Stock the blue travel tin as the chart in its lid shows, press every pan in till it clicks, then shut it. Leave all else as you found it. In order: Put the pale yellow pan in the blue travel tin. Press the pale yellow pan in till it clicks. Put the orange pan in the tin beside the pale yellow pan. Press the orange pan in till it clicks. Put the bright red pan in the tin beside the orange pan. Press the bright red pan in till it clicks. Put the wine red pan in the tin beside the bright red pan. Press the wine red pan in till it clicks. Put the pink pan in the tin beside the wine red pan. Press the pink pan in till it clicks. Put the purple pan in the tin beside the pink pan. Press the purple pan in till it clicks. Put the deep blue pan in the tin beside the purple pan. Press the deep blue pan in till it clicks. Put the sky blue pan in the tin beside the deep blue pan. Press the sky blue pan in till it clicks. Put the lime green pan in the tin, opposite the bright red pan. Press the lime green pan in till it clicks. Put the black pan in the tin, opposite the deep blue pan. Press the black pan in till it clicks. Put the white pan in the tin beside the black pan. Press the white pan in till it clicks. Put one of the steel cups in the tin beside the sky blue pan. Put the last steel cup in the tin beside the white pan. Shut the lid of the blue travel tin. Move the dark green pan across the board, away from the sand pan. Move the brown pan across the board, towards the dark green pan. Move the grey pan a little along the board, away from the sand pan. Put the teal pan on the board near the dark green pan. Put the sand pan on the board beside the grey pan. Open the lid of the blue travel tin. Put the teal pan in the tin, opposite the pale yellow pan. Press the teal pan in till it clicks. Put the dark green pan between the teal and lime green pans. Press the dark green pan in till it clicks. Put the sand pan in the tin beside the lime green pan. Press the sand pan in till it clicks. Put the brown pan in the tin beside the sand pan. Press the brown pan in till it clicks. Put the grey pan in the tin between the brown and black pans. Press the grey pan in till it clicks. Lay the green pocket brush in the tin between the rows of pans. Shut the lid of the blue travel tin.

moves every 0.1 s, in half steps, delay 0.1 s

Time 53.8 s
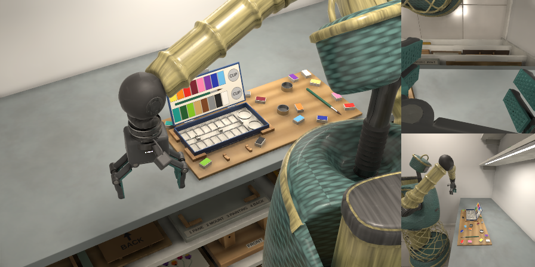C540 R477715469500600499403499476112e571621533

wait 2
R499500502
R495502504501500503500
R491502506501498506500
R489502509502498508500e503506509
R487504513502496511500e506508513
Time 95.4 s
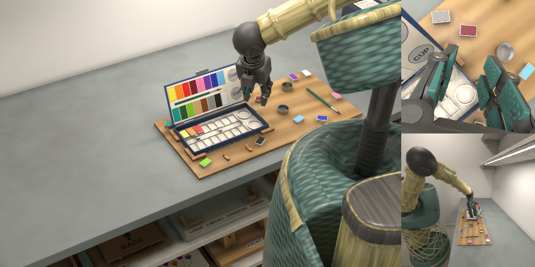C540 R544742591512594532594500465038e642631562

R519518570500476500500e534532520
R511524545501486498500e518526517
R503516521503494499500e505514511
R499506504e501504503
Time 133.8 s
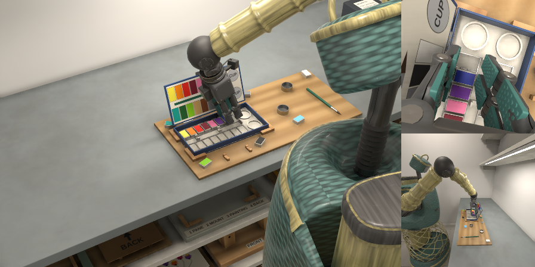C540 R523751577529594517549500413032e605631560

R509488504
R513492506
hold
R502500501
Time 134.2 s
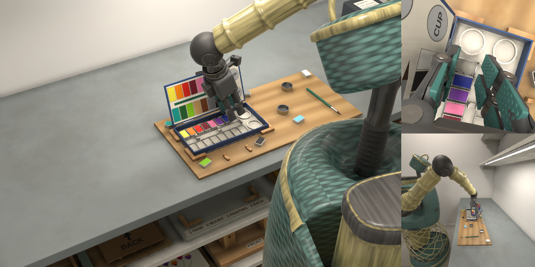C540 R525749578529594517549500413032e608630559

R500500500501500498468
R500500500
hold
hold
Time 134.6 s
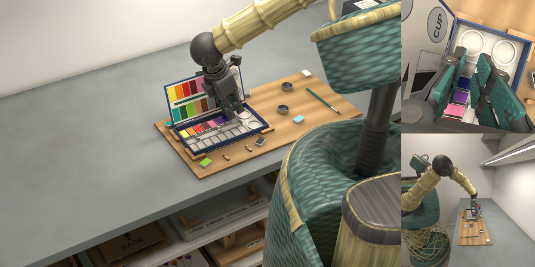C540 R525749578530594517549500413000e607630559

hold
R500510500
R500524500
R502526501
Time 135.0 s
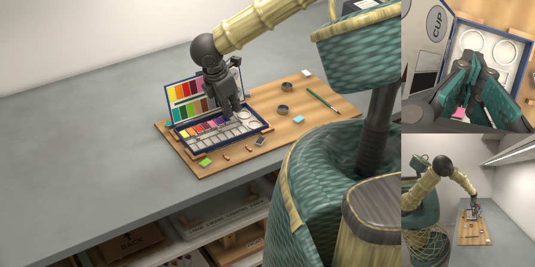C540 R525751578530594517549500413000e606630559

R502524501
hold
hold
R502508501e501508506
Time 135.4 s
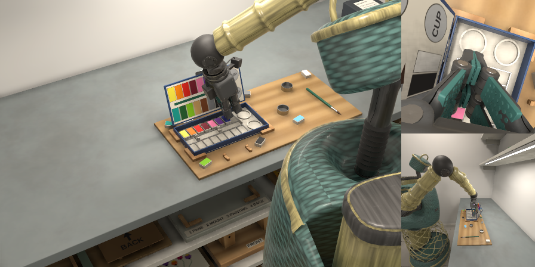C540 R525751578529594517549500413000e607630560

R502492501
R502474501
R504458498500502500538
R516462498500510500500
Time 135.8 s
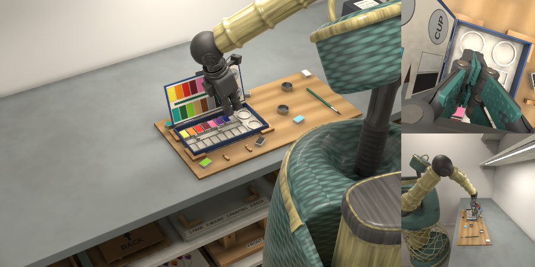C540 R525746578530594517549500413000e609629558

R531472501500518500500
R542484499500526500500e534488496
R547488498500532500500e535490497
R547494498500536500500e532490495
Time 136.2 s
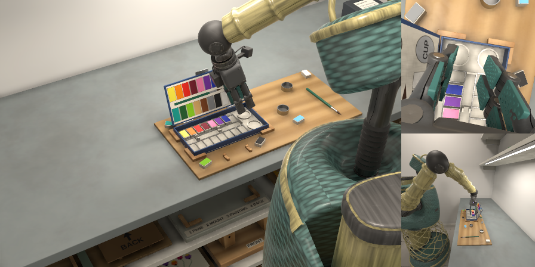C540 R533742578532594511532500405038e616625557

R543496497500536500500e528490494
R543498497500536500500e527492496
R542498499500536500500
R540500498500536500500
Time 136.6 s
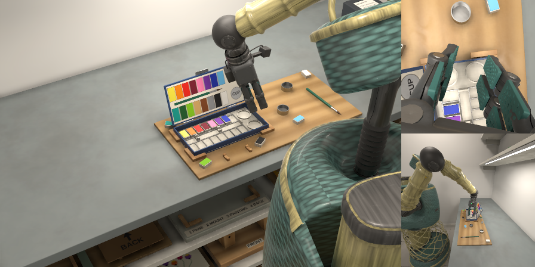C540 R543742577534594502505500400038e622623555

R538500497498536499500
R538500497498536499500
R537500498500536500500e531496497
R539498499500536500500e534496496
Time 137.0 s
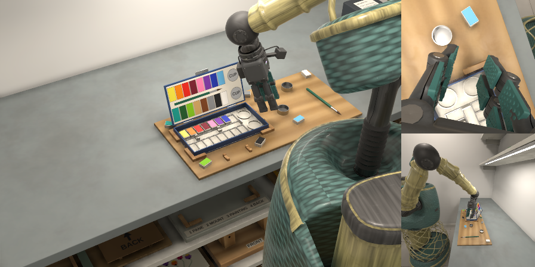C540 R551742576533594492478500402038e628621554

R539498499500536500500e533494493
R540500498501536498500e532494492
R538502497500536500500
R542502499500536500500
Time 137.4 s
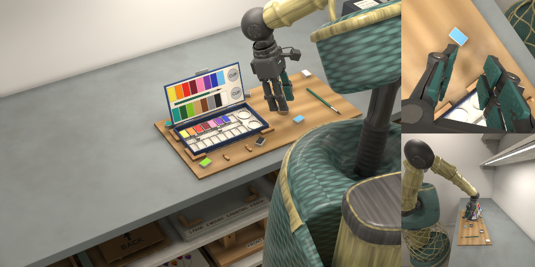C540 R561742576529594483449500414038e636620553

R544502498500536500500
R545506497500536500500
R545510497500532500500
R537516498500526500500e532504499
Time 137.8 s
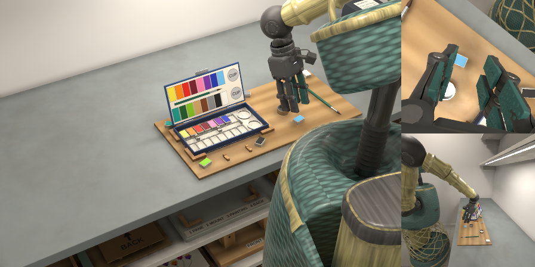C540 R570743575524594476431500428038e644619550

R526520500500518500500
R513516499
hold
R498498499501500498500
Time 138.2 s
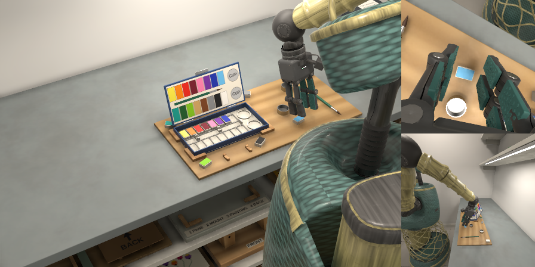C540 R573746575522594474425500434038e647620551

hold
R500502500
R500514500500502500500
R498526499
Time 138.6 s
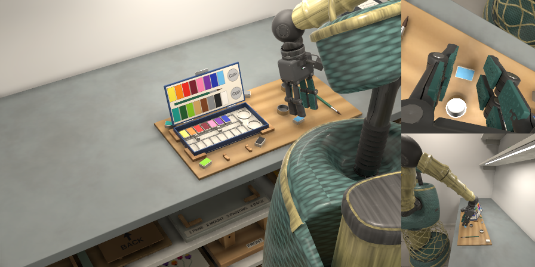C540 R573747575522594475425500434038e646620551

R497530498
R498524499
R501516498
R500508500
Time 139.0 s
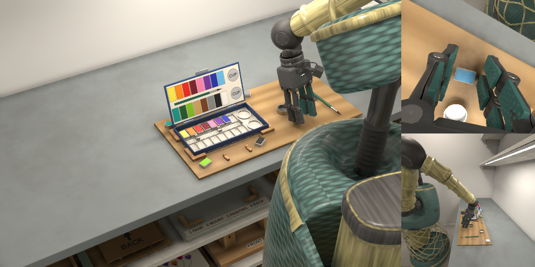C540 R573753575523594474424500435038e644621553

R498504499
hold
hold
R500498500500500500482
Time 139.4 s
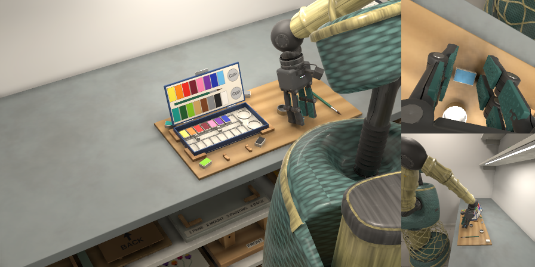C540 R573753575522594475424500435038e644622553

hold
hold
R500500500
hold
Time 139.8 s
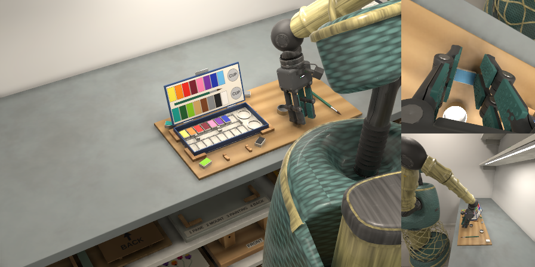C540 R573753575522594474424500435029e644621553

hold
R500494500
R500484500
R498470499e515494491
R496460499e516492487
R490464501498494499500e502490489
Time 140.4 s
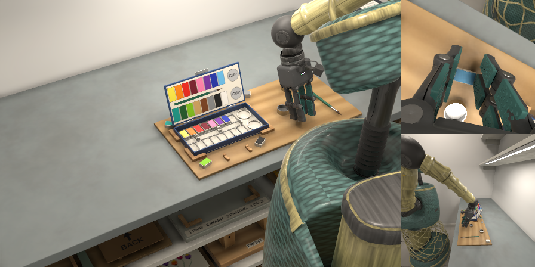C540 R573749575522594475424500435029e646620551

R477470502498484499500
R466480501500476500500
R460486502500470500500
R457490503500464500500
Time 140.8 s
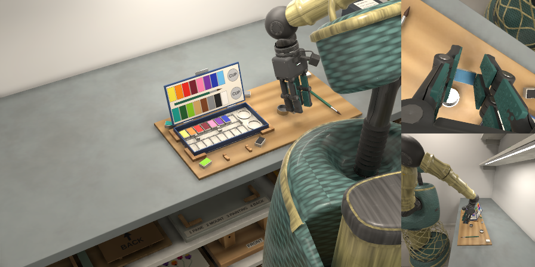C540 R567743575526594477434500425029e641619551

R455494503500462500500
R457498503500464500500e467510514
R460500502500464500500e470512513
R462500503500464500500e469510511
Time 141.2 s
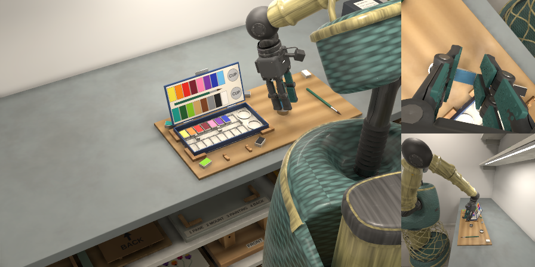C540 R558741576531594485457500410029e633621553

R462500503500462500500
R462500503500462500500
R463500502500462500500
R461500501500462500500
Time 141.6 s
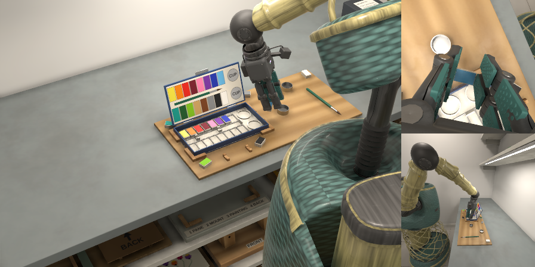C540 R549742577534594496488500401029e626622555

R462500503500464500500e477510509
R462500503500464500500e479512510
R462502503500464500500
R457502503502462501500
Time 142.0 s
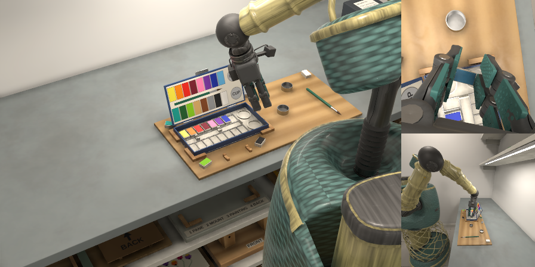C540 R542742578534594504512500401029e620624556

R455504503500462500500
R455506503500464500500
R457510503500468500500e476516511
R466516501499474502500
